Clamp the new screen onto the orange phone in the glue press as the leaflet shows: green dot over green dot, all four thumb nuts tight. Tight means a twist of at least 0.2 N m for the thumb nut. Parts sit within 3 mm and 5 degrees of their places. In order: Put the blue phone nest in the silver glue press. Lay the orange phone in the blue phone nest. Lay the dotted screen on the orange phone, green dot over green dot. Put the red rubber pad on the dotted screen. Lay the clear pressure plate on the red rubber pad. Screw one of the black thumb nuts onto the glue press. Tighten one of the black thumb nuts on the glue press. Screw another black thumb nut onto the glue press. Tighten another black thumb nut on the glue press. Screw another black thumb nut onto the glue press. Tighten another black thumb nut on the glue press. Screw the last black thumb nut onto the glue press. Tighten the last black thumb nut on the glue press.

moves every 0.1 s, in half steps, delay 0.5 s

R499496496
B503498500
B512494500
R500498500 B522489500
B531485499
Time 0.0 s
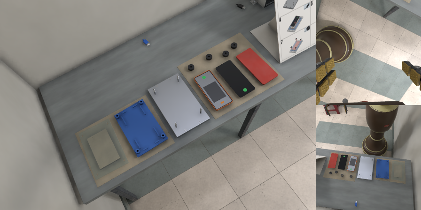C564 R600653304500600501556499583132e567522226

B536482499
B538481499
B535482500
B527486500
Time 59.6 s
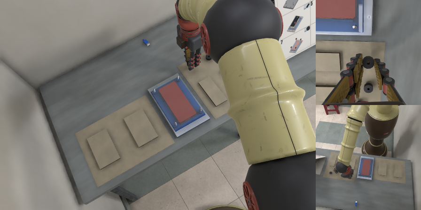C564 R504708389500600501445499583024e519575306

hold
R490496487500476500500
R480494474500452500500
R476494469500436500500
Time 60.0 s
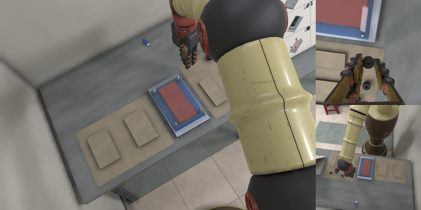C564 R500701385500600501436499577024e518568302

R478496471500426500500
R478498473500422500500
R479498475500426502500
R482502474500444500500
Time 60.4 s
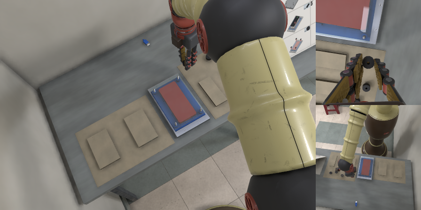C564 R499701384499600500431500573024e517568302

R485504480500464500500
R490500487500482500500
hold
hold
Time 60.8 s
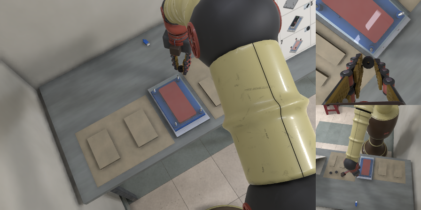C564 R494701378500600500404500528024e514565299

hold
R502498500
R502502502
R502508502
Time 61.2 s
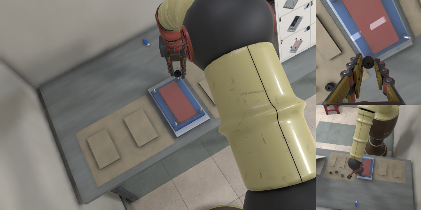C564 R490702375500600500400500498024e512564297

R500512500
R500512498
R501514496500504500500
R501506496500532500500
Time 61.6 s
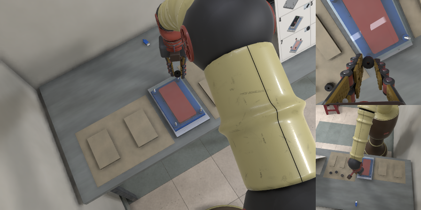C564 R490702375500600500400500498024e512564297

R501498496502564500500
R501498496502588500500
R499498496500602500500
R499498496500610500500
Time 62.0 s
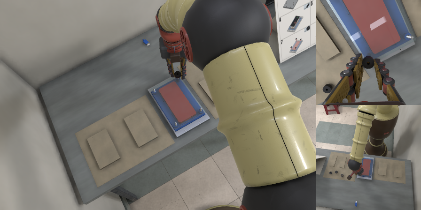C564 R490705375500600500400500498024e512567299

R499498496500612500500
R497498496500610500500
R496498497500610500500
R496498497500610500500
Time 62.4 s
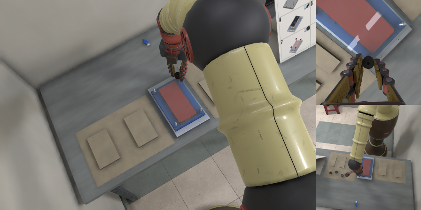C564 R491706375500600501408500538024e512567299

R496498499500610500500
R496498499500610502500
R496498501502612502500
R496498501502612500500
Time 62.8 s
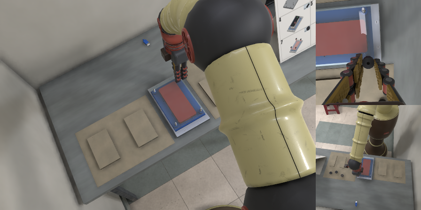C564 R491706375500600500465500594024e512567299

R496498503502610500500
R496498503502610500500
R496498503502610502500
R499498504502610500500
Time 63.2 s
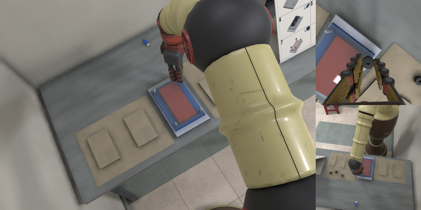C564 R491706374500600500545500589024e512567299

R499498504502610500500
R501498504504612499500
R502498502504612499500
R502498502502610500500
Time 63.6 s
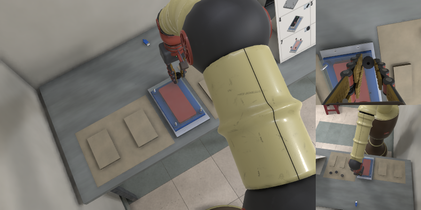C564 R491706374500600499596500527024e512567299

R504498501502610498500
R504498499502610498500
R506498499502610498500
R506498497500610498500
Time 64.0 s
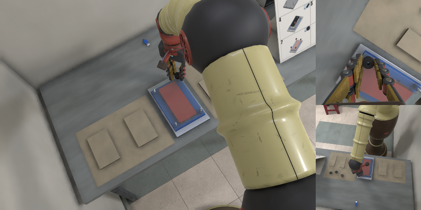C564 R490706374500600499585500447024e512568299

R506498497500610498500
R505498495500612498500
R505498493500606498500
R505498493500578498500
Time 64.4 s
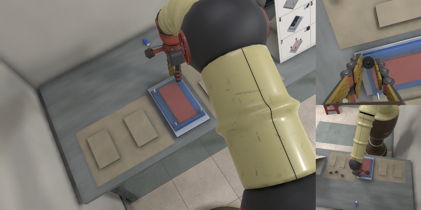C564 R490706374500600500519500402024e512567299

R505498491500548498500
R505498491500524498500
hold
hold
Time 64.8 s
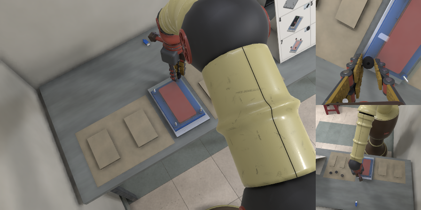C564 R490707375499600500440500420024e512567299

R503498492498502498514
R503498492498498498508
R503498490498468498500
R503498490500432498500
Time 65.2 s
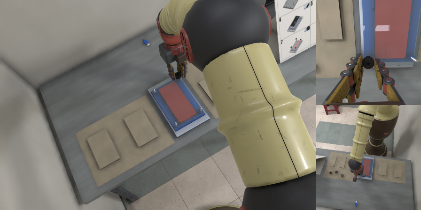C564 R490707375499600501413500451024e512567298

R503496492500406500500
R500492498500392500500
R500496498500388500500
R500498498500388500500
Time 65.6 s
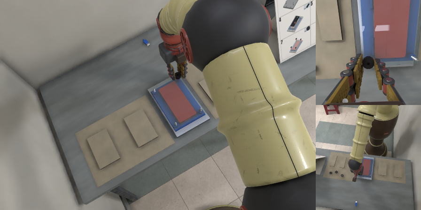C564 R490707375499600501412500452024e512567298

R502496498500388500500
R501496496500388500500
R501496496500388500500
R502496498500388500500
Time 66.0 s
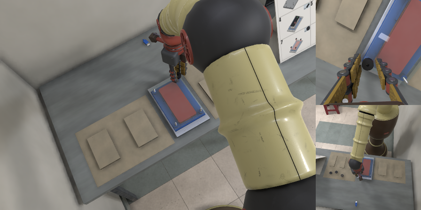C564 R490706374500600501458500409032e512567298

R500496498500390500500
R501496496500390500500
R501496496500388500500
R502496498500388500500
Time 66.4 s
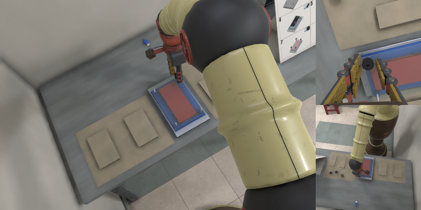C564 R490707374500600500539500408032e512567298

R502496498498388500500
R502496498498388500500
R500496498500388502500
R499496496500388502500
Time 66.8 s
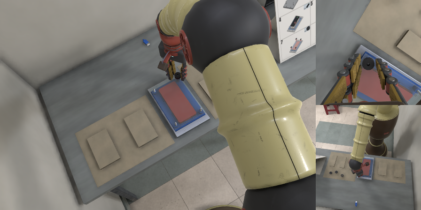C564 R490707374500600501594500467032e512567298

R501496496500388500500
R502496498500388500500
R502496498500388502500
R502496498500388502500
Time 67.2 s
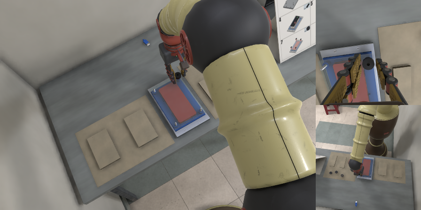C564 R491707374500600500587500548032e512567298

R500496498502388500500
R500496498502388500500
R499496496500388500500
R500496498500394502485
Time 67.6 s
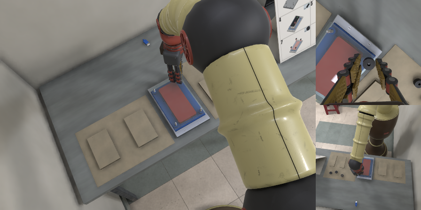C564 R491707374500600500522500597032e512567298

R500496498500422502500
R502496498500458500500
R501496496500510500500
R499496496500556500500
